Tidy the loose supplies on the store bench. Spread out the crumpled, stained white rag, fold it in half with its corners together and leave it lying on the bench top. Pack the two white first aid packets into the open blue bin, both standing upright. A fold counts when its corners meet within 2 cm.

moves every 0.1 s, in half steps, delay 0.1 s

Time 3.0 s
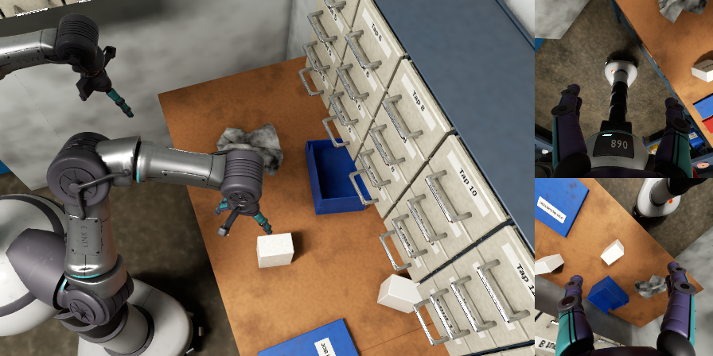C564 R493692323500600500410500543083t500450596i508549597m492549597e438645324 L426685380500600500590500457083t500550596i508451597m492451597e374658371

hold
R500504500 L500504500
R500514500e500514500 L500514500e500514500
R500528500e500532500 L500528500e500530500
R499540498e500542500 L499542498e500542500
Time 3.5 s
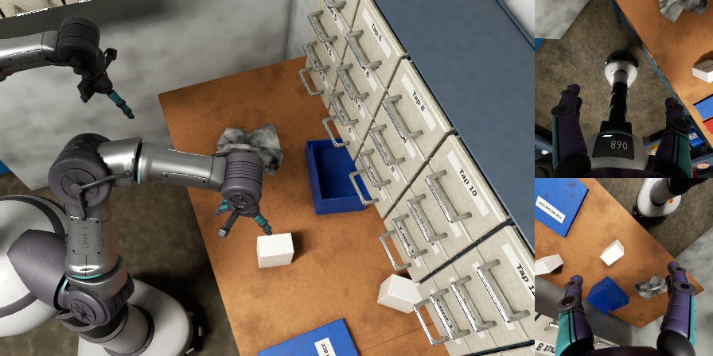C564 R493695323500600500410500543083t500450596i508549597m492549597e438649324 L426688380500600500590500457083t500550596i508451597m492451597e374661372

R499550498e501544502 L499552498e497546503
R500550500e501544502 L498550501e497544503
R500544500e500542500 L498542501e498542501
R500542500e500542500 L500542500e500542500
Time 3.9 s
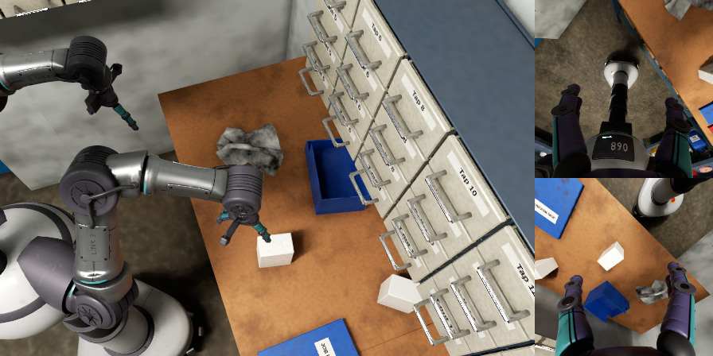C564 R493706323500600500410500543083t500450596i508549597m492549597e438658324 L426699380500600500590500457083t500550596i508451597m492451597e373671372

R499540498e500542500 L500540500e500542500
R500542500e500542500 L500542500e500542500
R500542500e500542500 L500542500e500542500
R500540500e500542500 L499540498e500542500
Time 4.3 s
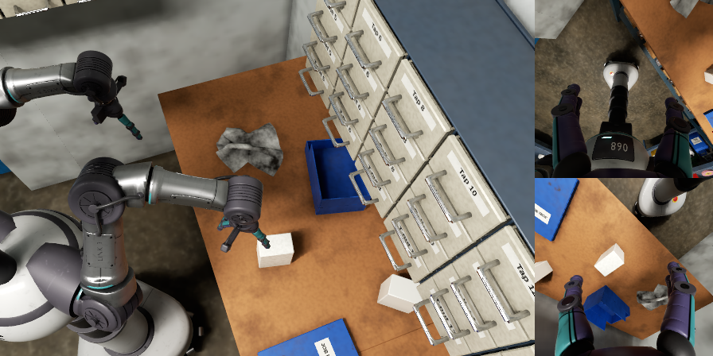C564 R493715323500600500410500543083t500450596i508549597m492549597e438667324 L426708380500600500590500457083t500550596i508451597m492451597e373680372

R498540501e500542500 L499540498e500542500
R497536499e499540498 L500536500e501540497
R499524498e499534496 L500524500e504534494
hold
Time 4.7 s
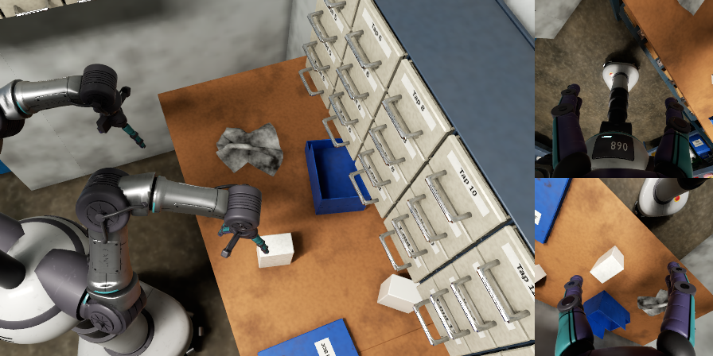C564 R493722323500600500410500543083t500450596i508549597m492549597e438676324 L426716380500600500590500457083t500550596i508451597m492451597e374688372

hold
hold
hold
hold
R494520532504504501500t500502500i500498500m500498500 L495530517510518492500t500498500i500502500m500502500
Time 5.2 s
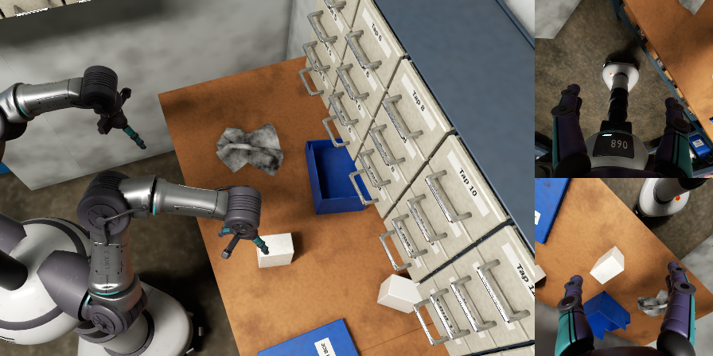C564 R493723323500600500410500543083t500450596i508549597m492549597e438676324 L426716380500600500590500457083t500550596i508451597m492451597e374689371

R490540565509506501500t500505500i500495500m500495500 L493560534519534482500t500495500i500505500m500505500
R488548579511506502500t500509500i500492500m500492500 L492572541524540479500t500495500i500505500m500505500
R487548577511508502500t500510500i500490500m500490500 L491570539524542479500t500494500i500505500m500505500
R489548574511508502500t500510500i500489500m500489500e499516520 L493570539524542479500t500493500i500504500m500504500
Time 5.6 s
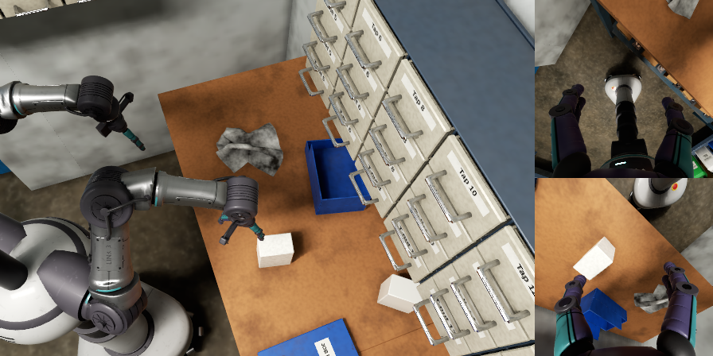C564 R491731336499600506412496547074t500457596i508542597m492542597e437681330 L425728387513598512577497437078t500545596i508456597m492456597e363693380

R487548575511508502500t500508500i500489500m500489500e506506504 L493572541524542479500t500495500i500506500m500506500
R487546575513508502500t500506500i500489500m500489500e515502499 L491572539524542479500t500494500i500508500m500508500
R489546574513508502500t500505500i500489500m500489500e517506505 L491570539525542480500t500493500i500510500m500510500
R489546574511506502500t500506500i500496500m500496500e520512510 L491570539525542480500t500492500i500511500m500511500
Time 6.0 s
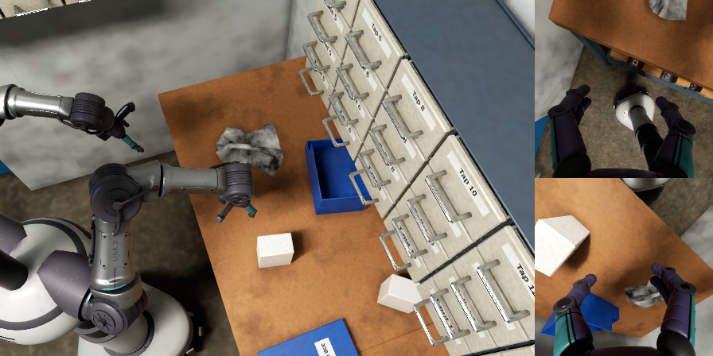C564 R489741353498599515415491552052t500466596i508530597m492530597e439682332 L424743395534591522553500415063t500538596i508463597m492463597e353703386

R489548576511506502500t500507500i500496500m500496500e521518516 L492566537523538481500t500493500i500504500m500504500
R487546577511508500500t500508500i500497500m500497500e515526524 L496542523514524486500t500494500i500504500m500504500
R487546575511508500500t500499499i500496499m500496499 Lt500502500
R489548574513508502500t500497500i500499500m500499500 Lt500497500i500507499m500507499
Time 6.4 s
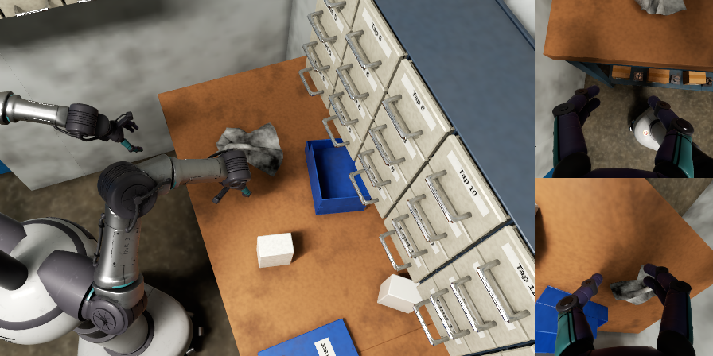C564 R486751370498597523418486555039t500474597i508524597m492524597e442688337 L423754402550583524533507406048t500530596i508471597m492471597e347710389

R489548574513508502500t500500499i500499500m500499500 Lt500502500i500502500m500502500
R489546574511508502500t500501500 L500500500t500498500
R487546577511506502500t500507499i500495499m500495499 Lt500497499i500501500m500501500
R487548577511506502500t500501500i500500499m500500499 Lt500497500i500499500m500499500
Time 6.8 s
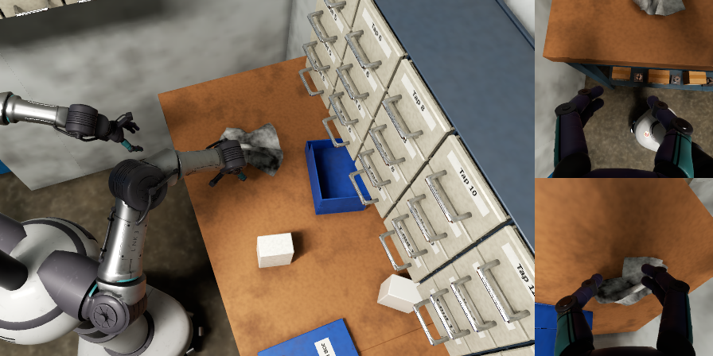C564 R484762386498595531422479558039t500473596i508523597m492523597e445698343 L423754402550583524533507406045t500530596i508474597m492474597e347710389

R489548570511508500500t500501500
R492548543t500501500i500502500m500502500
R497546514
R500536500503500501500
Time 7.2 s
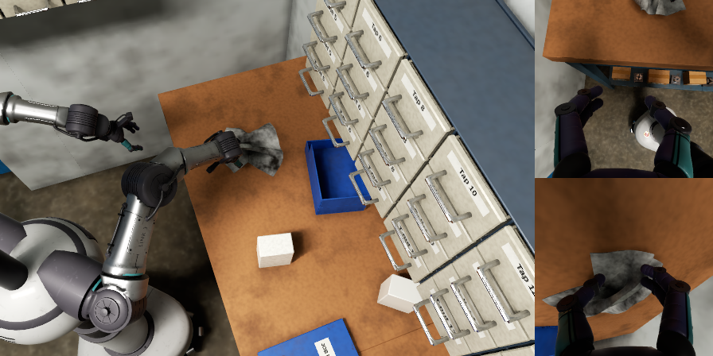C564 R482772398499593537424476560036t500475596i508523596m492523596e447708347 L423754402549584524533507406043t500528596i508473597m492473597e347710389

R499522498
R491510493
R480508486t500499501
R470506477t500497502e488470491
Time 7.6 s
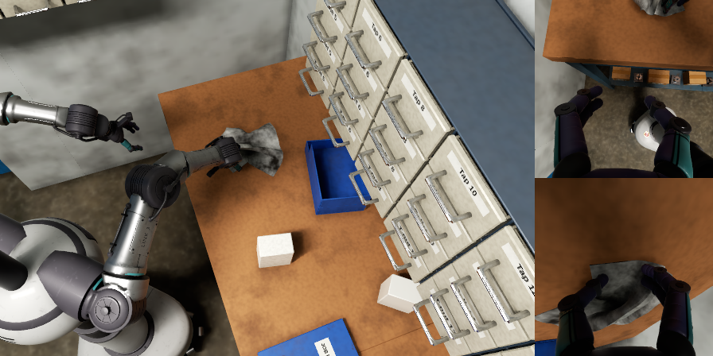C564 R481776397499593538424475560032t500479595i508523596m492523596e446708347 L423754402550584524533507406043t500528596i508473597m492473597e347710389

R462506471e493460486
R459506468t500494502e496460482
R458506466t500492502e496462482
R456506467t500491502e494466483
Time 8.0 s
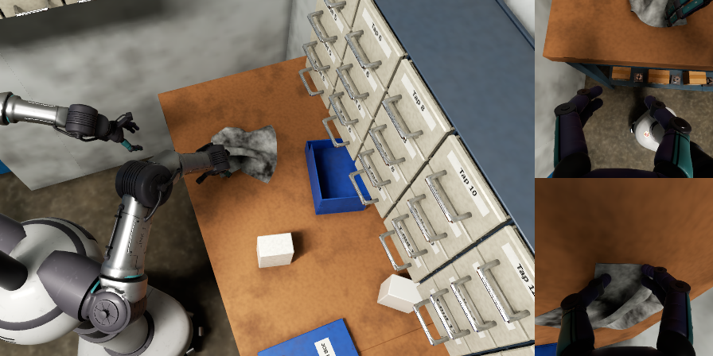C564 R473776392500592538424475560030t500481595i508523596m492523596e444699344 L423754402550584524533507406043t500528596i508473597m492473597e347710389

R456506467t500490502e495470485
R457506469t500490502e496474484
R459508468
R459508468t500490501
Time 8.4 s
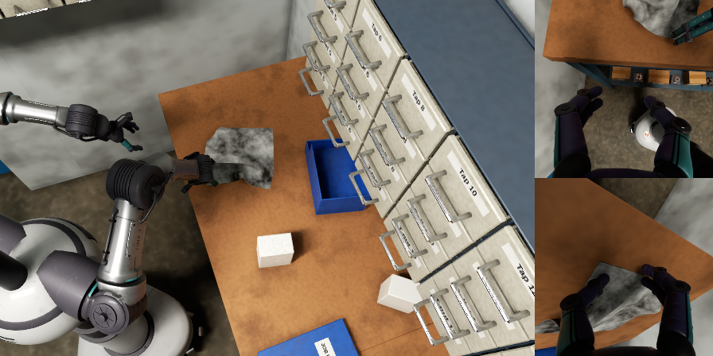C564 R464775385500592538424475560032t500479596i508523596m492523596e442692340 L423754402550584524533507406043t500528596i508473597m492473597e347710389

R459508470
R472508480t500490501
hold
hold
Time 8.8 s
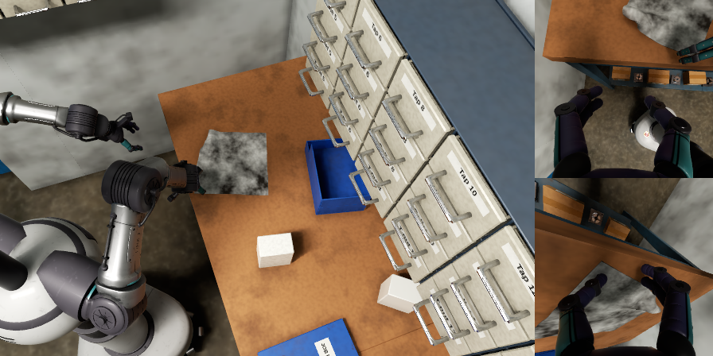C564 R458775380500593538424475560035t500476596i508523596m492523596e443689338 L423754402550583524533507406043t500528596i508473597m492473597e347710389

hold
R501484502
R507462508499502503500e474486492
R528464530501510504500t500499501e490500502
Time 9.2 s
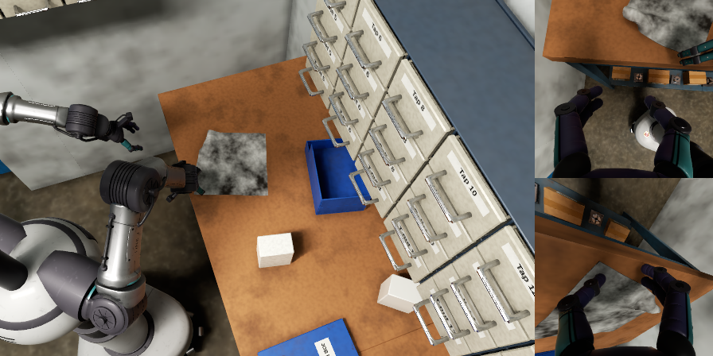C564 R458773381499593537424475560041t500471597i508523596m492523596e439688337 L423754402549584524533507406043t500528596i508473597m492473597e347710389

R551480552501518504500t500505500e507526519
R564492564499522504500t500507499e521542529
R565494568499522504500e525554534
R567494567502522506500
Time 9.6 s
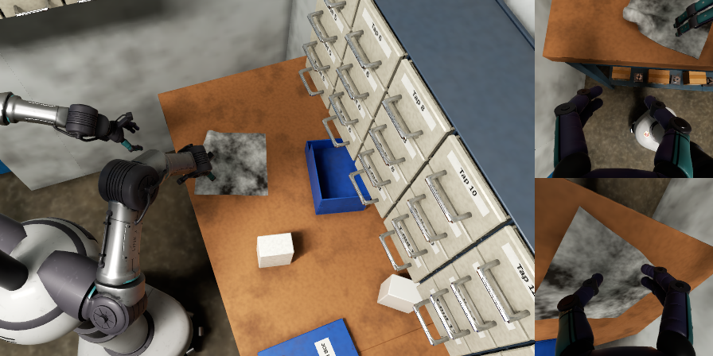C564 R469769392501593537433473570037t500474596i508523596m492523596e443696343 L423754402550584524533507406043t500528596i508473597m492473597e347710389

R561500563501520504500
R538518540501512502500
R512536515
R501534502
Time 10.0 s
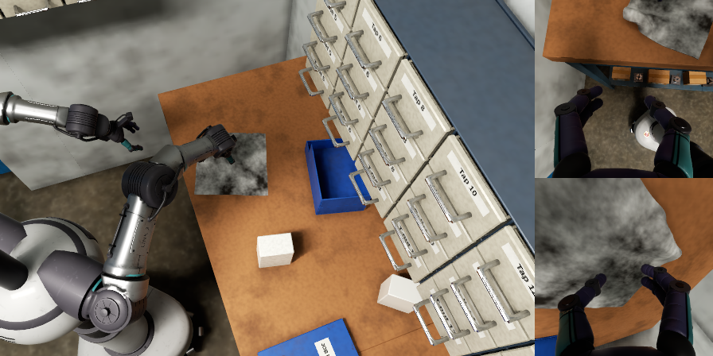C564 R480772403503593537442471577035t500476596i508523596m492523596e448708347 L423754402549584524533507406043t500528596i508473597m492473597e347710389

R500522500
R509510497500500500500
R520506491
R534504483t500497501
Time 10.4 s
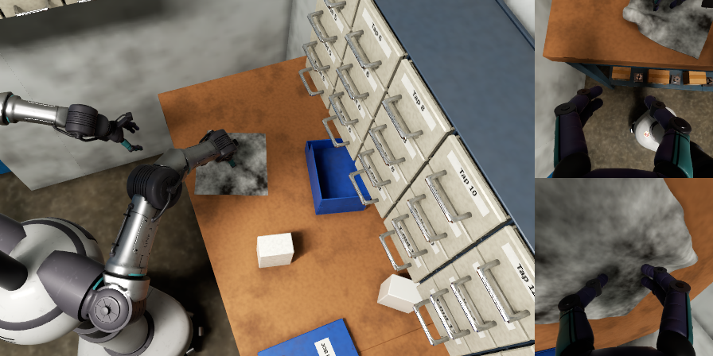C564 R481775402504593537443471577032t500479595i508523596m492523596e449710347 L423754402550583524533507406043t500528596i508473597m492473597e347710389

R543504478
R545502477t500494502
R545502477t500493502
R541502479t500492502
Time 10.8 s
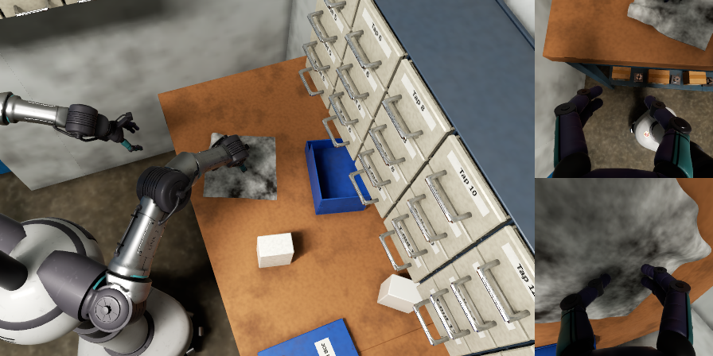C564 R489776398503593537443471577031t500480595i508523596m492523596e455710345 L423754402550584524533507406043t500528596i508473597m492473597e347710389

R532504478t500492502
R513504476t500491501
R494504477t500490501
R475504477
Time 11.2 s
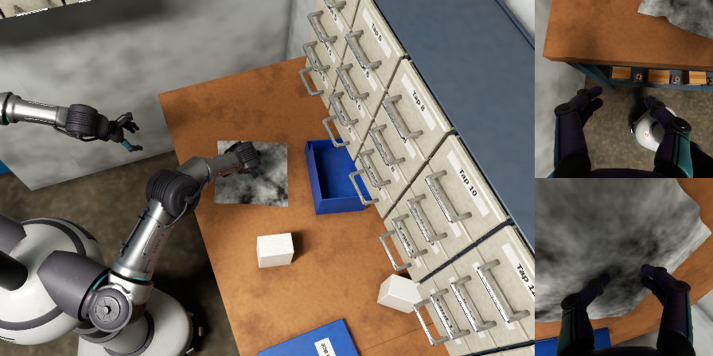C564 R494775393504593537443471577032t500479596i508523596m492523596e457708344 L423754402550584524533507406043t500528596i508473597m492473597e347710389

R460504478t500490501
R451506477
R454506478
R469506486
